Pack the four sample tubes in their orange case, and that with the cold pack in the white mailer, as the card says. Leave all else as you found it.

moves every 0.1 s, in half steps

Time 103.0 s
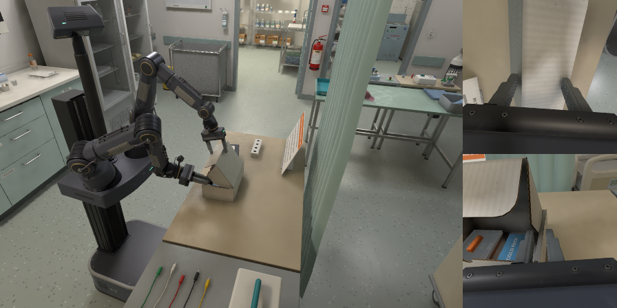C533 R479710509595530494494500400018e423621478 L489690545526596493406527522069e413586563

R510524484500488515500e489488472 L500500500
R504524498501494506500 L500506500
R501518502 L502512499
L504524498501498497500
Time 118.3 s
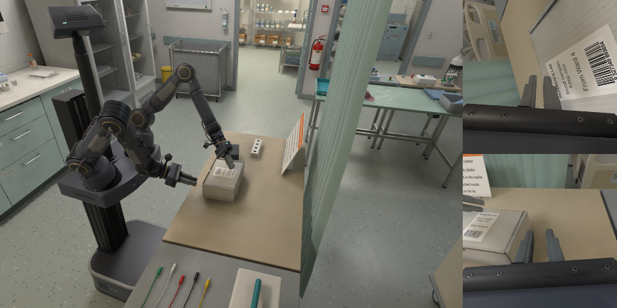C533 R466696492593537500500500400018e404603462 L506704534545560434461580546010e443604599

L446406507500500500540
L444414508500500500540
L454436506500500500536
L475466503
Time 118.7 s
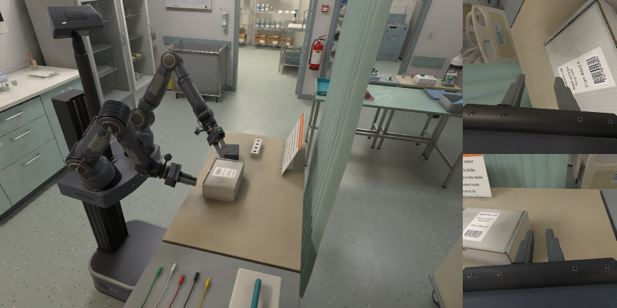C533 R466696492593537500500500400018e404603462 L495687536545561435461579546053e425592603

L491490500
hold
hold
hold
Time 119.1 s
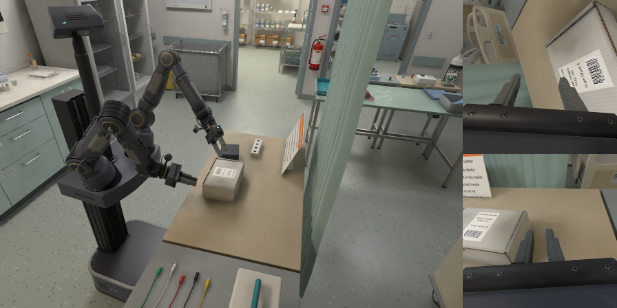C533 R466696492593537500500500400018e404603461 L495685536545561434461579547060e424591603

hold
hold
hold
hold
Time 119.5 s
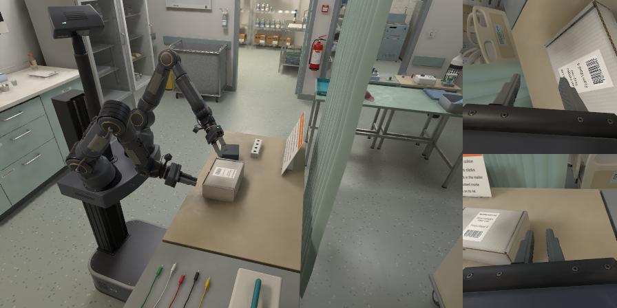C533 R466696492593537500500500400018e404603462 L495685536545561434461579547060e424591603

hold
hold
hold
hold
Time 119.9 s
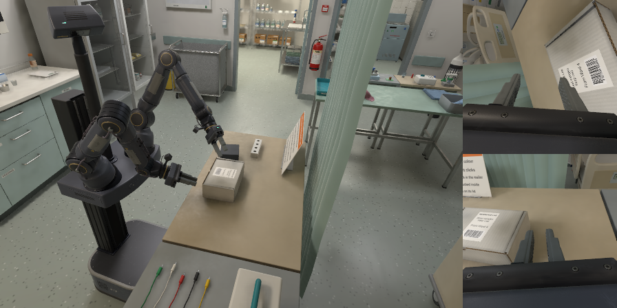C533 R466696492593537500500500400018e404603462 L495685536545561434461579547060e424591603

done
